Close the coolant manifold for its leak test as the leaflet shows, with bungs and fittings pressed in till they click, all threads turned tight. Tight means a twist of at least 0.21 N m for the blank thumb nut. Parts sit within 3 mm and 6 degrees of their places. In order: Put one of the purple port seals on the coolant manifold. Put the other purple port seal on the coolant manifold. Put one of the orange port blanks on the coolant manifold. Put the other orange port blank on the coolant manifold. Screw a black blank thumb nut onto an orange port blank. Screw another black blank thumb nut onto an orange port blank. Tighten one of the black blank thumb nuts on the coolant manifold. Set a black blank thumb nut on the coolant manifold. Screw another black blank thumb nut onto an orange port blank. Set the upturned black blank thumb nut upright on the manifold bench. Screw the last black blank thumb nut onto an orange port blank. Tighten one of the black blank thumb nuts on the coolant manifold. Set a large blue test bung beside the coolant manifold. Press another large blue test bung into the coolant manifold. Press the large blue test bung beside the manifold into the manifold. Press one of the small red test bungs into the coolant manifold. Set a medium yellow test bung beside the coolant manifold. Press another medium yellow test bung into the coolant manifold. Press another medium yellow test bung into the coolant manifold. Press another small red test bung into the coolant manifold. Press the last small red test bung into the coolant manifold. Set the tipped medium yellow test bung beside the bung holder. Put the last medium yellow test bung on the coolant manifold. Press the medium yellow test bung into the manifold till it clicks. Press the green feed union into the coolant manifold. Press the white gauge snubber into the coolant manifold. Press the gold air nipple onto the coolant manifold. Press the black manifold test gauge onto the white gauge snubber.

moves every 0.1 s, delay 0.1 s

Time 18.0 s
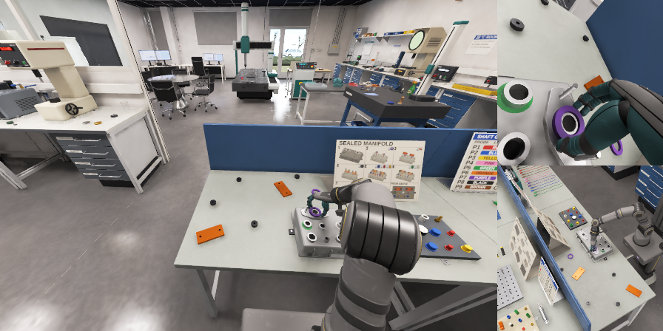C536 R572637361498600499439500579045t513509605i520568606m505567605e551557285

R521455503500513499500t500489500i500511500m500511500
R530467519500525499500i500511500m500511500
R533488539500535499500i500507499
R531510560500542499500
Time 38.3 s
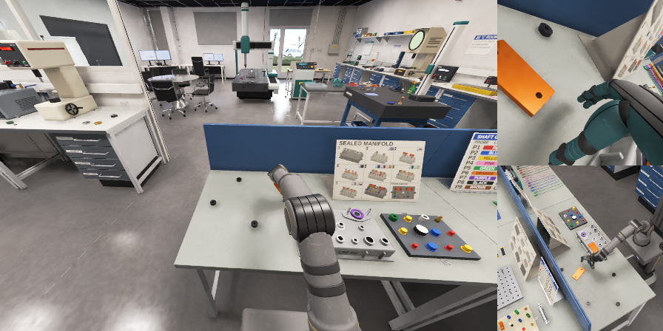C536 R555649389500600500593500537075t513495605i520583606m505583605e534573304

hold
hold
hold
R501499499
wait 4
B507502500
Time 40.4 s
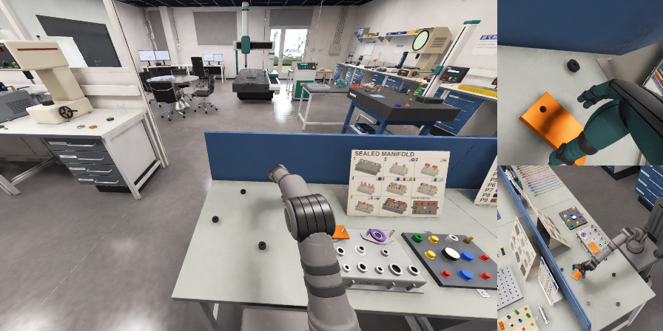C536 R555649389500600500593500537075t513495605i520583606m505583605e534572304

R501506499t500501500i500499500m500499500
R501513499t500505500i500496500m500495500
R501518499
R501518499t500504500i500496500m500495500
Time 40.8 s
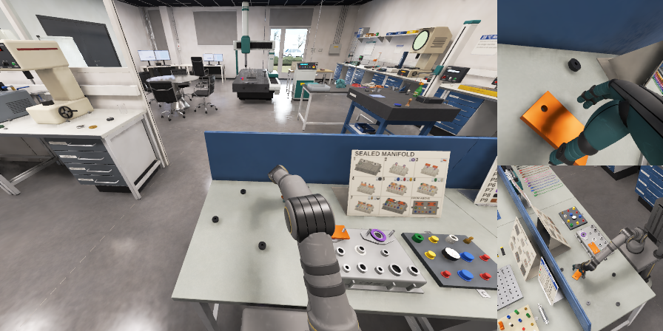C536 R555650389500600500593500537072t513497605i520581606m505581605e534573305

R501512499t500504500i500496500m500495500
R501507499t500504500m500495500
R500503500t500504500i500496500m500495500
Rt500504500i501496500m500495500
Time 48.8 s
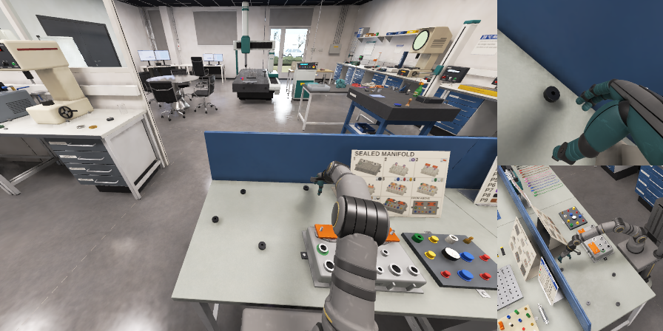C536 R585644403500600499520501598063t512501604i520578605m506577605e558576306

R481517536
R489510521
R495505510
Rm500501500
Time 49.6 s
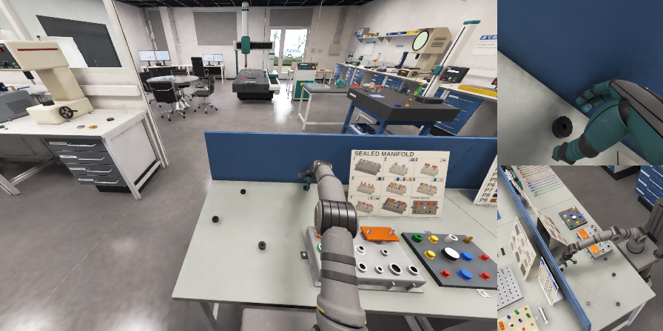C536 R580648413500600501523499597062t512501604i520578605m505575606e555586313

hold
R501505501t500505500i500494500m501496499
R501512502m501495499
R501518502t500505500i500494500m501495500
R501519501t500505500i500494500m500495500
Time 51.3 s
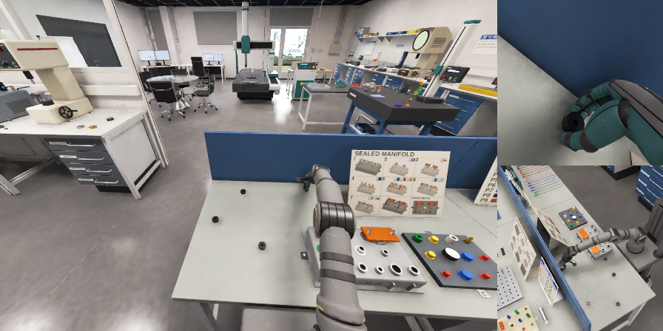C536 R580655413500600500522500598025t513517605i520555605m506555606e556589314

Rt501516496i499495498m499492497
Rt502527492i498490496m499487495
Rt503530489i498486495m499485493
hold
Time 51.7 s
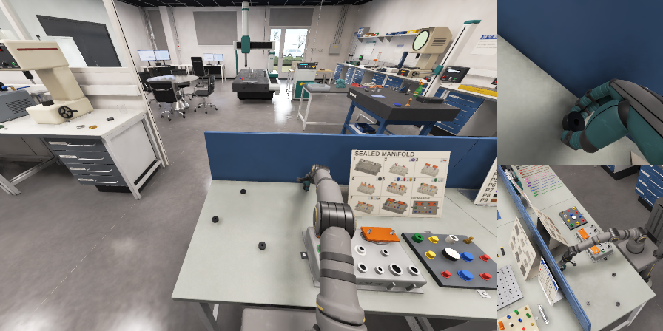C536 R580655413500600500522500598021t513520604i520555605m505554605e556589314

Rt502525491i498487496m499487494
R500498499t502522493i499488496m499488495
hold
hold
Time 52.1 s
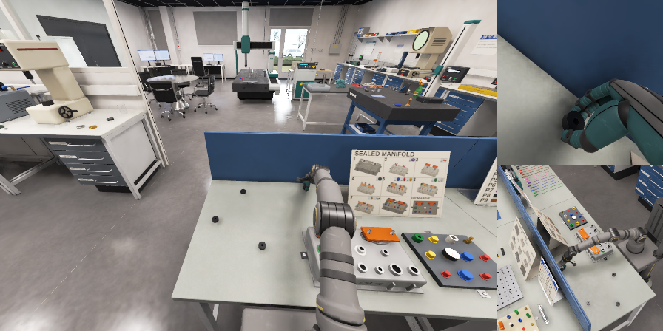C536 R580655413500600500522500598021t513521604i520555605m505553605e556588314

hold
R501500500
hold
R501498499t500517495i498491497m500491496
R502491497t500506499i499497499m500497499
R505483492500499499500t500501500i500499500m500499500
R515478478500497500500
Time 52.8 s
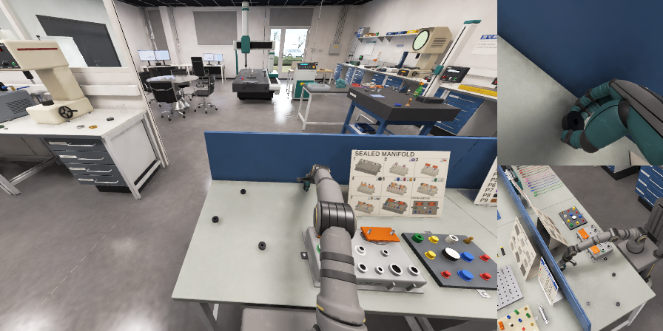C536 R580654413500600500522500598022t513519604i520555605m505554605e556588314

R526476461500495500500t500505500i499500500m501499500
R536475445500493500500t500511498i499497499m500496498
R542475435500492500500t501518496i499494498m500493497
R544475431500491500500t501521494i499491497m500490496
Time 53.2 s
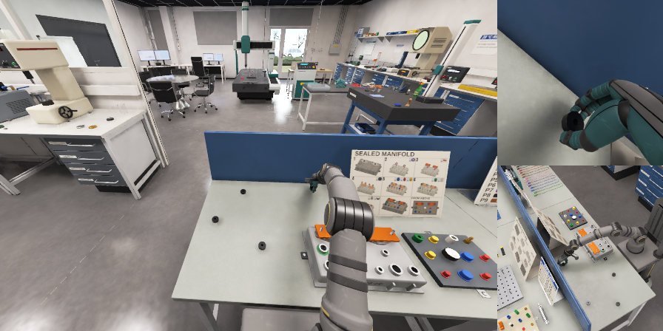C536 R587647403500600500518500598023t513519605i520556605m505555606e560577306

R545475429499491500500m500491496
R545475429499490500500t501519495
R545474429499490500500t501518495
R545474429499490501500i499492498m499492497
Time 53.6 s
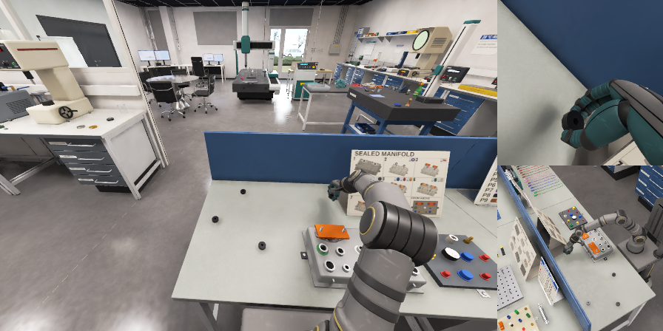C536 R601639381501600500509500600021t513521605i520555605m506554605e568565290

R546474429499491501500t501517495
R546475429500491501500i499493498
R545475430500491500500t501516496m500493497
R543476433500491500500t501515496
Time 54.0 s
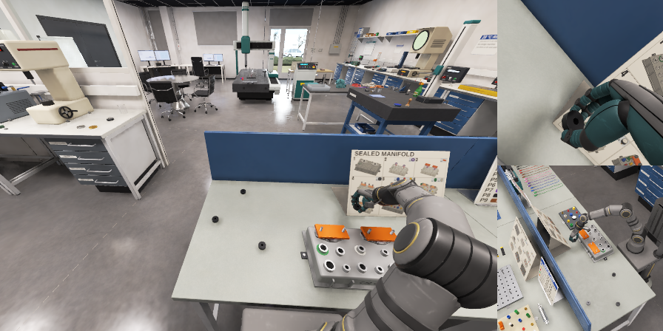C536 R616631359501600500498500600021t513521605i521555605m505554605e571559276

R540479438499492500500
R531491453499494501500t501514496
R521501468499496501500
R511507484
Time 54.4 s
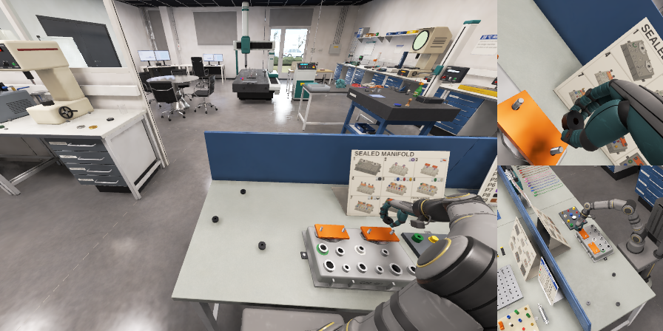C536 R629625337501600500489500599021t513521605i521555605m505554605e573558268

R505505493500499500500t501516496
Rt501518495i498492498m500492497
hold
hold
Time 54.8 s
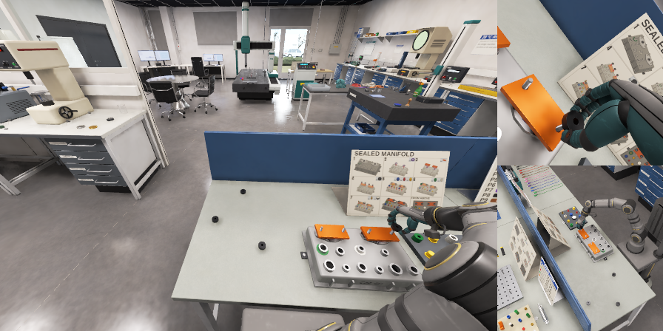C536 R631627334500600500488500599021t513521605i520555605m505554605e574559268

hold
hold
R500500501
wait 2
R500502501499500501500
R501505502498500501500
R501507502
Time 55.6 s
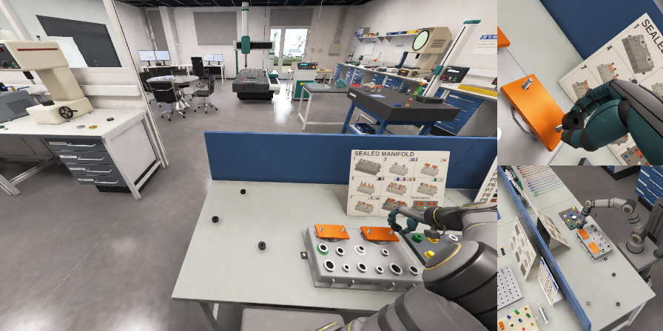C536 R631627335500600500488500599021t513521605i520556605m505554605e575559268

R500508501
R500509500
R500510500t501517496i499492498
R500510500
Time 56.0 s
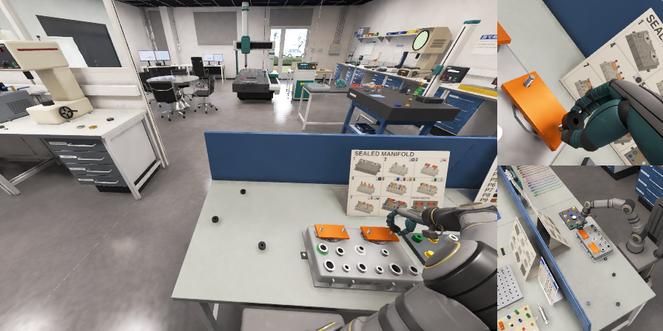C536 R631629335499600498488502599021t513521605i520556605m505554605e575560269

R500508501
Rt501516496m500493497
R500502501500501500500t501514496i499493498m500494498
R500501501500508500500t500513497i499494499
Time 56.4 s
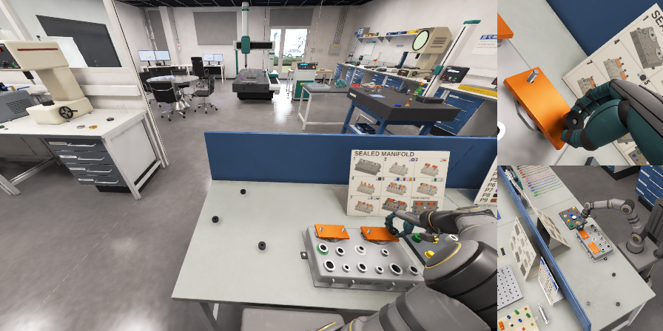C536 R631632335499600498488502599021t513521605i520555605m505554605e576560269

R500501500500518500500
R500500500500534500500t500512497i499495499m499495498
R500501500500548500500
R500501500500555500500t501511498i500496499m500496499
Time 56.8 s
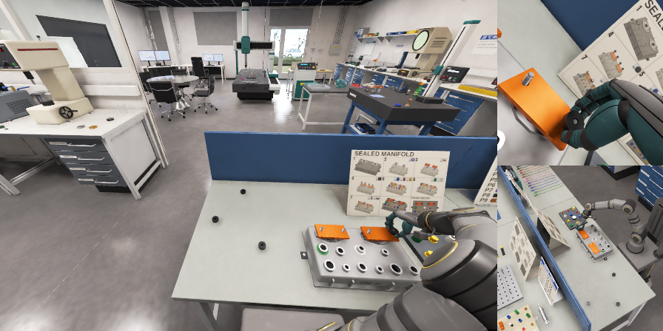C536 R631632335499600499504502600022t513520605i520555606m505554605e573558268

R500501500500557500500
R499501500500554500500t501512497i499495498m500495498
R499501500500552500500
R499501501500550499500t502510498i499495499
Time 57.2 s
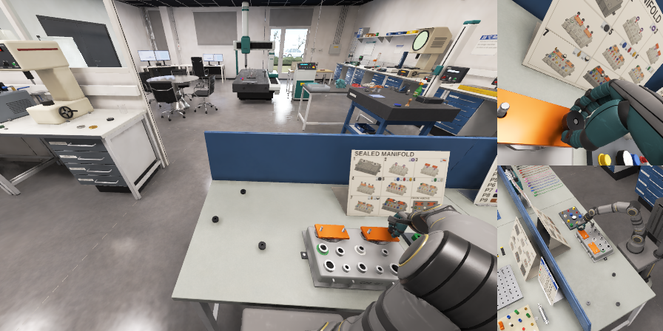C536 R631632334498600499566502575022t512521605i520556605m505555605e560553270

R500500501500547499500t502513497i499493499m500493498
R500500501500542499500t503519495i499490498m500490497
R500500501500529499500
Rt504518495i499492497
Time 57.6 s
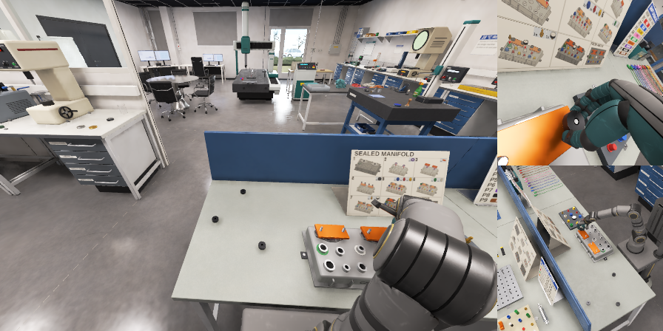C536 R631632334497600501592502539021t512521605i520555605m505555605e556553273

R500500501499507499500t504515496i499494498m500493497
Rt504512497i499495499m500495498
Rt503511497i499496499
Ri499495499
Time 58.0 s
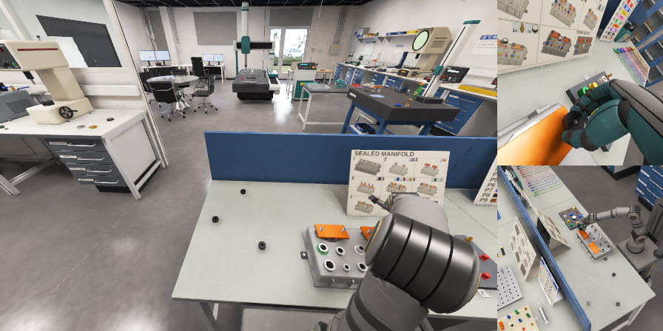C536 R631632334498600501597501525022t512521605i521556605m505555605e555554275

Rt503511498
R500496502t503513497i499494498m499493498
R499488502499500498500t503515496i499493498
R499486502
R499489502m500493497
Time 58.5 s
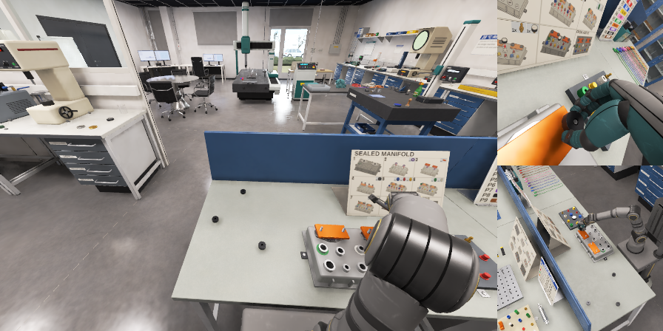C536 R631631334499600501597501525022t512521605i521556605m504555606e554553275

R499496502500499498500t504513497i499494498
R500502502t504512497
R500505502
R500506502
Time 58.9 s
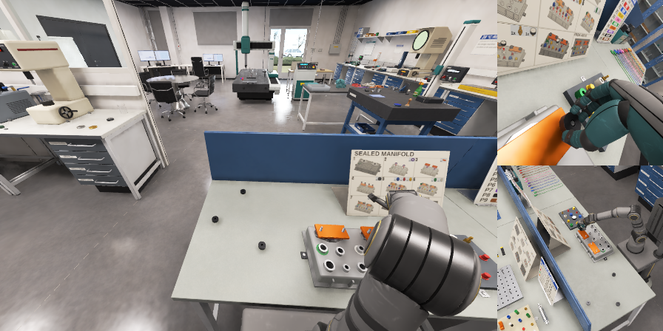C536 R631631334501600501597499525021t512521604i521555605m504555606e554553275

R499507502t504515496i499493498
Rt505518495i498492498m500492497
R499506502499504501500t505521494i498491497m500491496
R499505502499512501500t505522493i498490497m500490496
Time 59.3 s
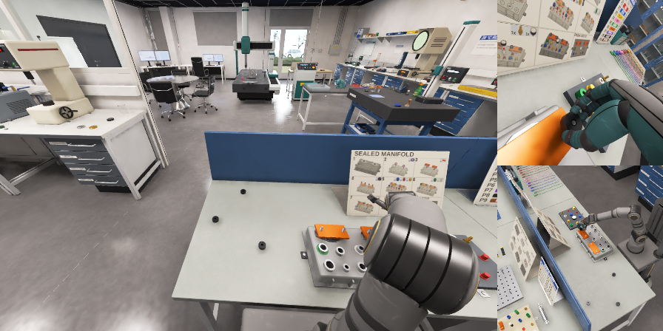C536 R631631335502600501597498525021t512521604i521555605m504554605e554553275

R499505502499526501500
R499505502499542500500t505523493i498489497m500489496
R500505503499554500500i498488497
R500505503498562500500
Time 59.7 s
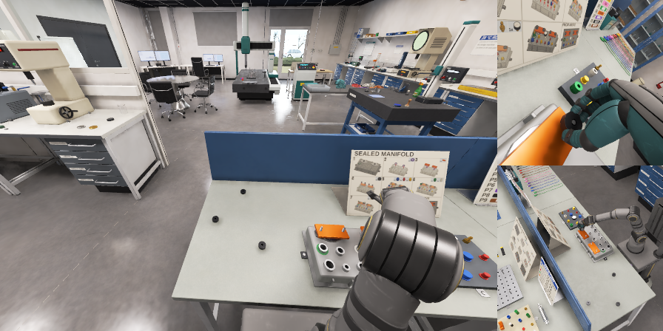C536 R631631335501600501600499503020t513522604i520555605m504554605e554555279

R500505503499564500500t504522493i499489497m501490496
R500505503499565500500t504520494i499491497m501492497
R500505504499561500500t503517496i499493498m500493498
R500505504499553501500t504516496i499494498m500494498
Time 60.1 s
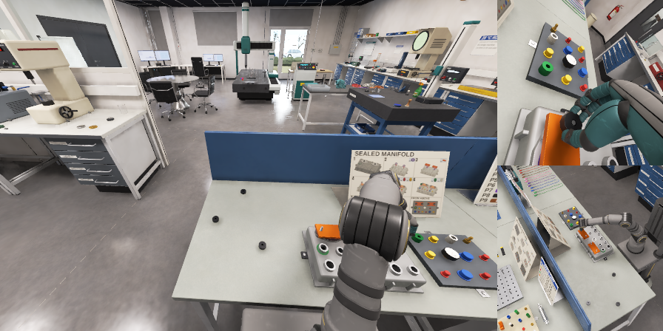C536 R631631334501600501579499439020t513521604i520555605m505554605e556563294

R500506503499539501500t504514497
R500506503499523501500t505513497
Rt505513497i498492498m500492497
Rt505516496i498491498m500491497
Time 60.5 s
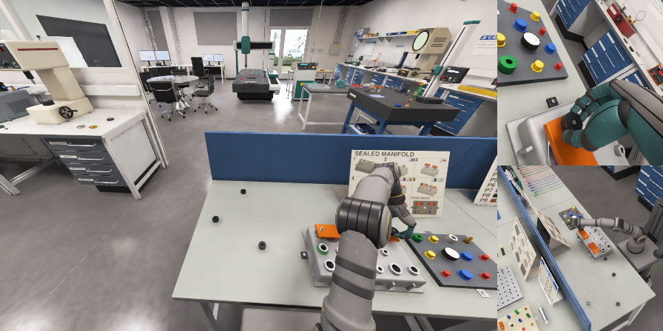C536 R631631335501600499541499409021t512522604i521556605m505555605e563574303

Rt504519494i498489497m500490496
Rt504520494m500489496
Rt503515496i499491498m500492497
R501505501500500501500t501505499i500497499m500497499
R502505500t500499500i500501500m500501500
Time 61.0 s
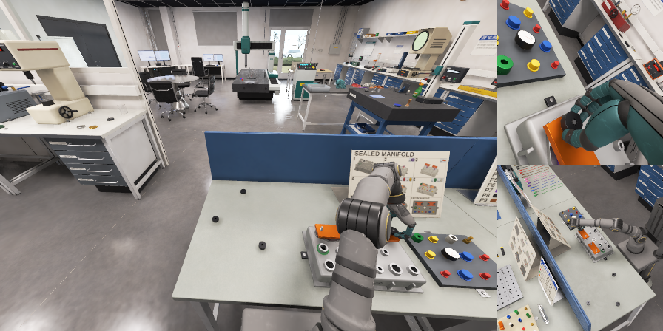C536 R631631335501600499538499407021t513522604i520556605m504555605e563575304

R508504497500496501500t500498500i500501500m500501500
R514502495500492501500t501498500i500502500m500502500
R518500493500489501500t501499500i500503500m500502500
R519499491500487501500t501499500i500503500m500504500
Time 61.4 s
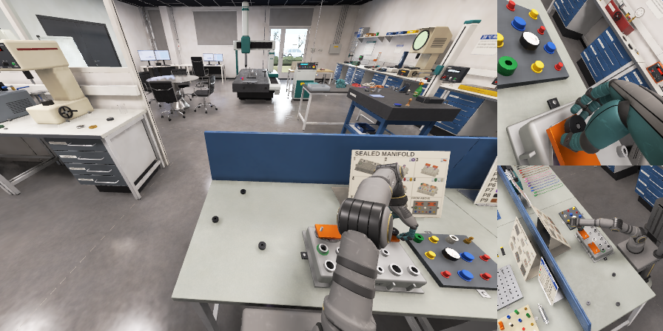C536 R633632334501600500542499409028t512516605i520558605m504557605e563575303

R516500488500487501500m500503500
R512500485500487500500t500503499
R505500483500487500500t500505499
R498500483500487500500t499506499
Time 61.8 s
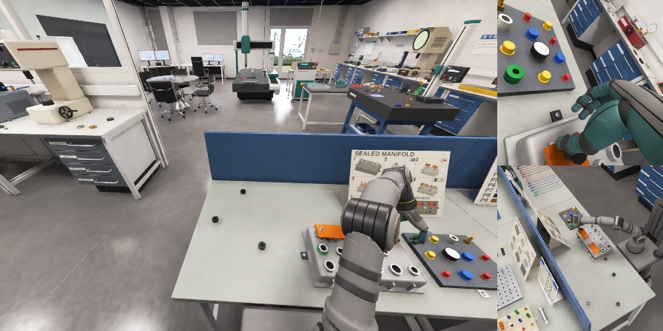C536 R638632330500600500556500417035t516513605i520560605m504560605e563571299

R491499486500486501500t496506499
R485500490499486501500t493505499
R482500498499486501500t491501500
R482501506499486500500t491496501
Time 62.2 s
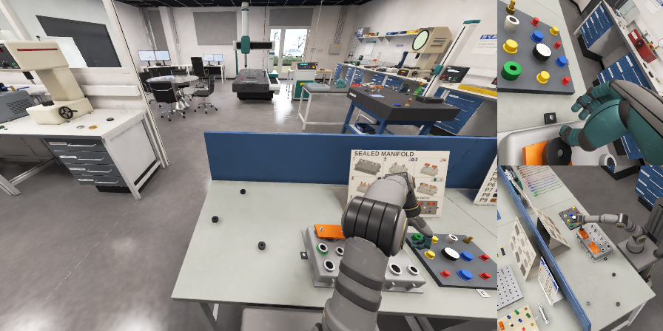C536 R636632326500600500565500424024t517524603i520560605m504560605e559566296

R486501513500486500500t493492501
R491501518500486500500t496490502
R497501519500486501500t500488502
R502501519499486501500t503489502
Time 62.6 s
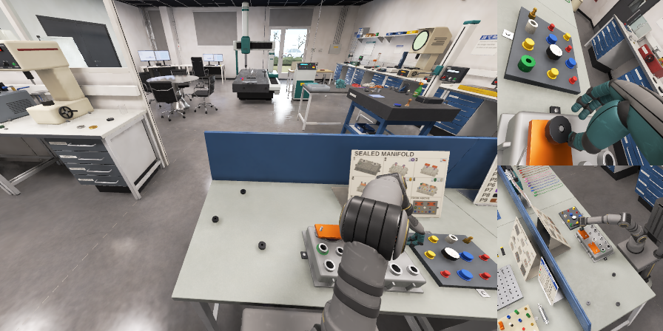C536 R632632329500600500576500435027t506521603i520560605m504560605e556563293

R507500517499487500500t506492501
R511500515499487500500t508496501
R514500511500487500500t508500500
R516500506500487500500t505503500
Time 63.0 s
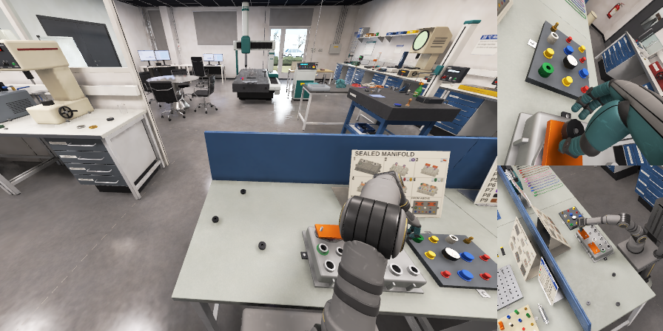C536 R635632335500600499586500448038t512510605i520560605m504560605e557564294

R516500500500487500500t503505500
R516500495500487500500t502505500
R512500490500487500500t500505499
R508500486500487500500t498506499
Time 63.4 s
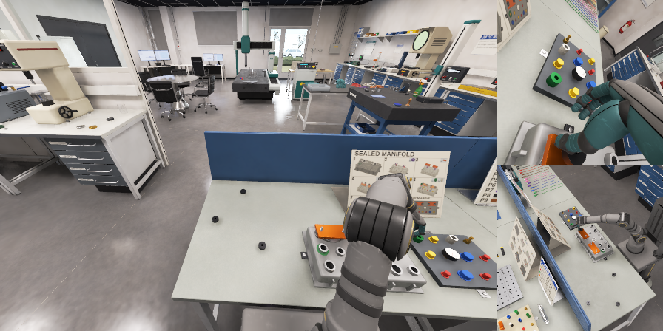C536 R639632335499600499592500460035t517513605i520560605m504560605e558563293

R500500484500487500500
R493500484500487500500t493503500
R486501489500486500500t491500500
R482501495500486500500t490495500
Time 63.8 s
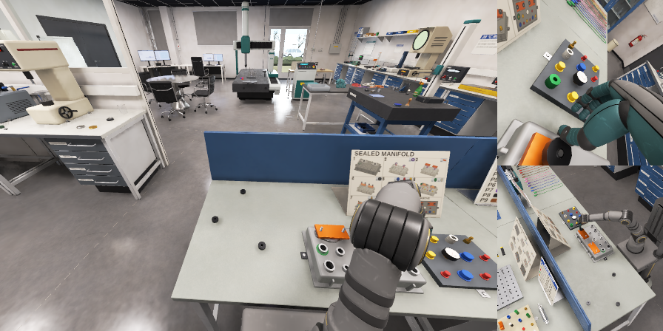C536 R640632330500600500596500473024t519524603i520560605m504560605e558560288

R481501504500486500500t492491501
R483501510500487500500t495488502
R487501515500487500500t499488502
R492501518500487500500t502490501
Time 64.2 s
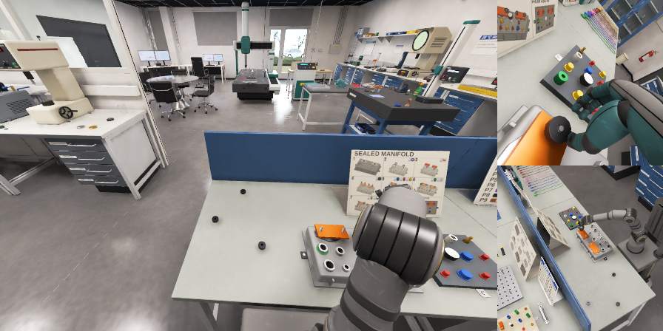C536 R635632332500600500599500489030t506518604i520560605m504560605e555556282

R497500519500487500500t505493501
R501500519500487500500t507497501
R506500517500487500500t508500501
R510500515500487500500t508504500
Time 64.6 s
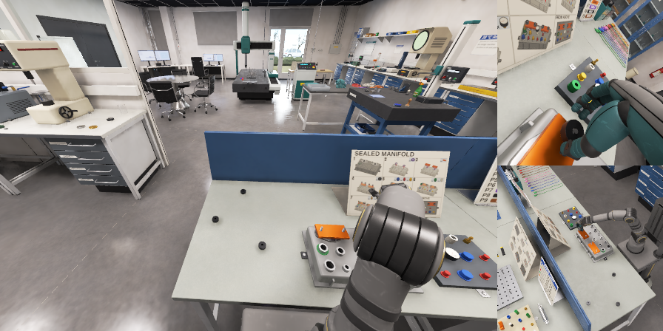C536 R634632337500600499600500504039t510509605i520560605m504560605e556557283

R514500510500487500500t506506500
R516500505500487500500t503507499
R516500498500487500500t501506499
R514500492501487500500t499505499
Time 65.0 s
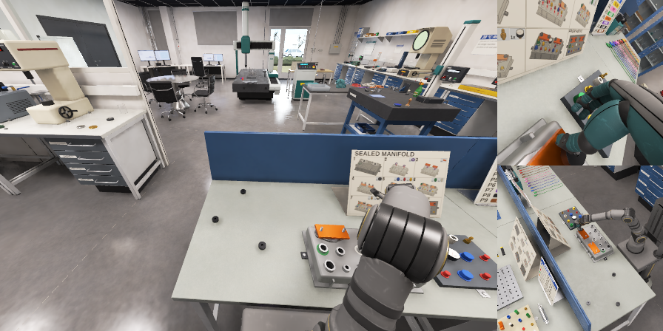C536 R639633339500600499598500518033t517515604i520560605m504560605e559558283

R509500487501487500500
R503500483500487500500t495503500
R495500484500487500500t494500501
R488501487500487500500t492497501
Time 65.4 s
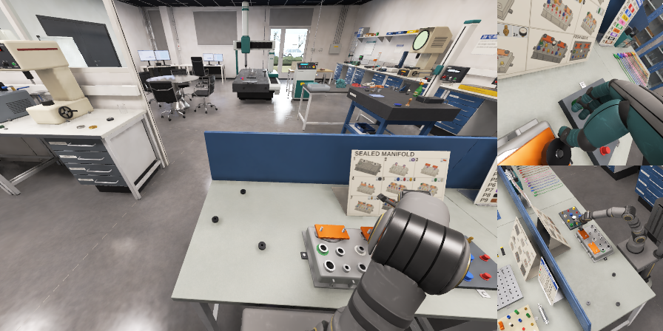C536 R640632335500600500595500532024t517524603i520560605m504560605e560556278

R483501493500486500500t493493501
R481502499500486500500t495489502
R481501506500487501500t499487502
R483501510500487501500t502488501
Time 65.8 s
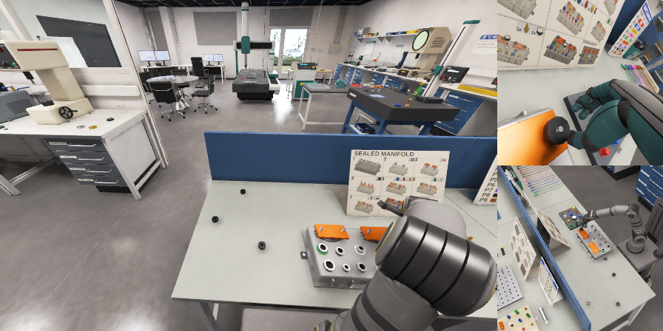C536 R636633334501600500589500546028t506520604i520560605m504560605e558554274

R486501514500487501500t505491501
R490501517500487500500t508495501
R495500519500487500500t509500501
R500500519500487500500t508503500
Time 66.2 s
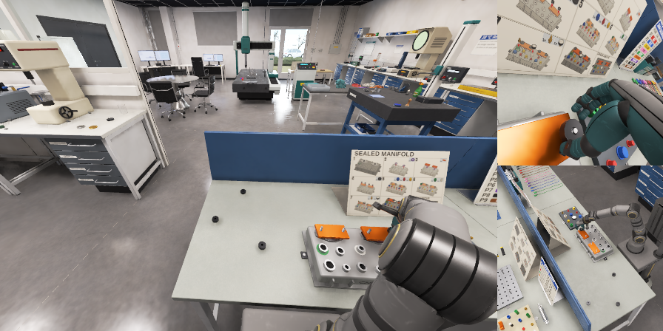C536 R633633338500600500583500556040t509508605i520560605m504560605e559554273

R506500517500487500500t506506500
R511500514500487500500t503508499
R515500507500487500500t501507499
R516500501501487500500t499507499
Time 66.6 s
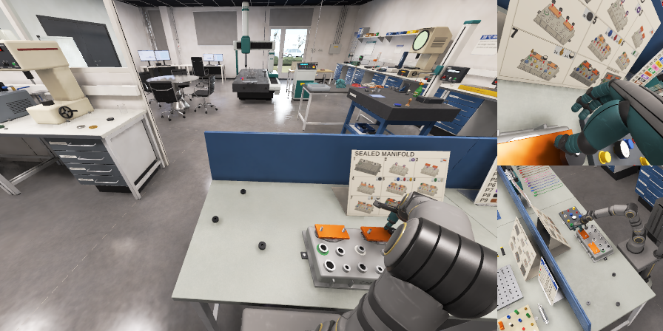C536 R634633343500600499574500568035t518512604i520560605m504560605e563555274

R514500493501487500500t497505500
R511501487500487500500t495504500
R504501484500487500500t493501500
R498501483500487500500t492497500
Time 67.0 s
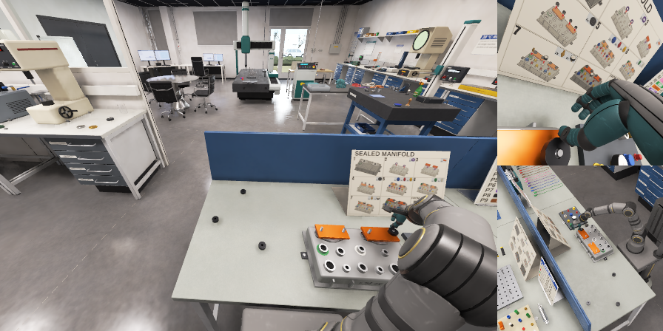C536 R638633341501600500563500577024t518523603i520560605m504560605e568557273

R490501485500487501500t493493501
R485501489500486501500t495490501
R481501494500486501500t498489502
R481501498500487500500t501489502
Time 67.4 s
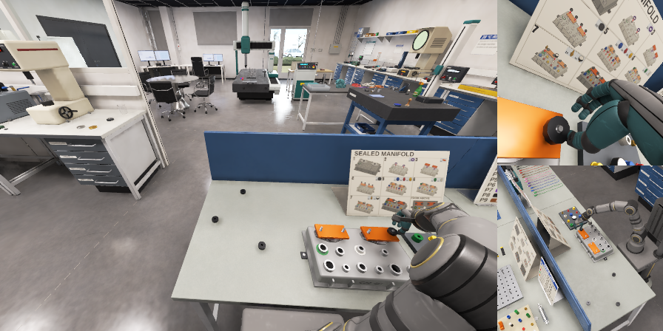C536 R636633337500600500551500586026t508521603i520560605m504560605e568556269

R485501500500491500500t505491501
Rt507495501
Rt508499500
Rt506502500
